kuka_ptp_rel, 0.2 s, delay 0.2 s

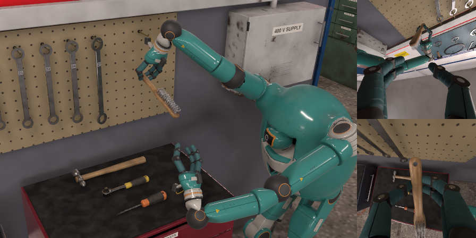R joints 142 4 86 49 67 103 -44, 595 -303 418, 17 -48 -86, -98 -18 -9, 15, tips 0 -15 145, 12 17 146, -12 17 146. L joints 86 16 -15 26 -23 96 -37, 606 -3 267, -25 -75 61, 86 11 49, 49, tips 0 34 145, 12 -32 147, -12 -33 147. Torso joints 428. Camera 1299 978 1007, -50 -73 -46, -84 54 4

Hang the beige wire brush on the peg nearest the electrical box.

R: PTP_REL {A1 0.01, A2 -0.81, A3 -4.17, A4 -0.59, A5 -5.41, A6 0.56, A7 -1.06}
R: GRIP(0.2)
L: PTP_REL {A1 0.11, A2 -0.06, A3 -0.02, A4 -0.22, A5 -0.02, A6 0.06, A7 -0.06}
L: GRIP(50.1)
